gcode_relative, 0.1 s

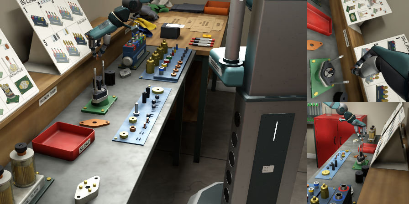R 70 660 1012, 23 14 -96, -28 96 7, 0, tips 16 38 124, 17 54 126, 6 45 63. Base. Camera -1346 660 1472, 89 -14 -42, -14 -99 3

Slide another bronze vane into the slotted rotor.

G91 G1 X0.0 Y0.0 Z0.0 A0.0 B0.0 C0.0 S0.4
M100 (base) 4.7 0.0 0.5
